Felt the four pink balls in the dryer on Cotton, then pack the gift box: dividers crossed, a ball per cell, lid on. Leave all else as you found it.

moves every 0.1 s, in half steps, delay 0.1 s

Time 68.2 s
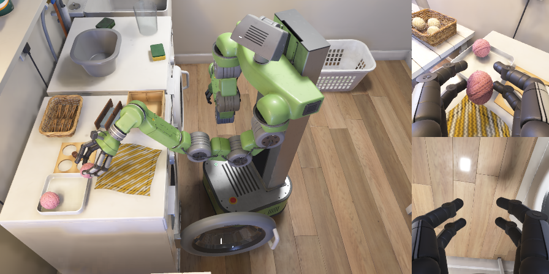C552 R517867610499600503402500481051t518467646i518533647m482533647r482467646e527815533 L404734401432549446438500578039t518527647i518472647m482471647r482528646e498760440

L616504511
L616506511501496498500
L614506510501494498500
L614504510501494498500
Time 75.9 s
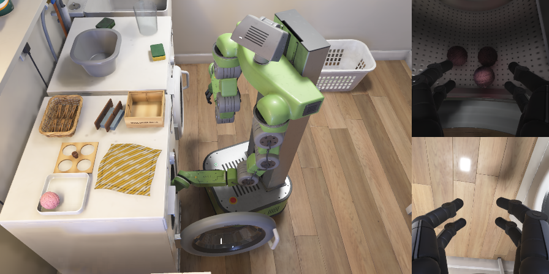C552 R517867610499600503402500481051t518467646i518533647m482533647r482467646e527814533 L438884446435576498497500600086t518551647i518449647m482449647r482551647e554819446

L591436474501500507500
L586428482
L581420487500502500500
L579418487499502497500
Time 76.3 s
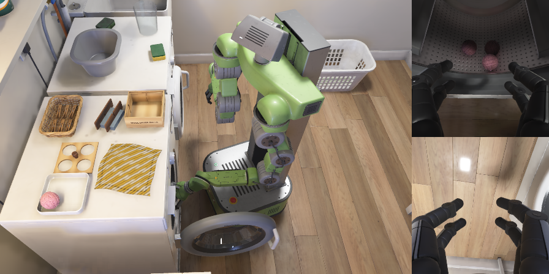C552 R517867610499600503402500481051t518467646i518533647m482533647r482467646e527814533 L457871440431572498497500600086t518551647i518449647m482449646r482551647e577817446

L572412486499498497500
L564406484499494497500
L551400479500490500500
L541396473499486502500
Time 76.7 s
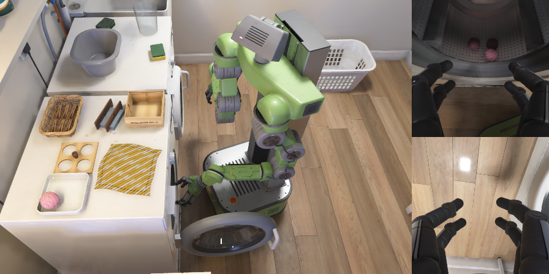C552 R517867610499600503402500481051t518467646i518533647m482533647r482467646e527814533 L472852438432573498497500600086t518551647i518449647m482449646r482551647e591811449

L529394468499480502500
L520392465498478503500
L514392464498476503500
L511392465497474505500
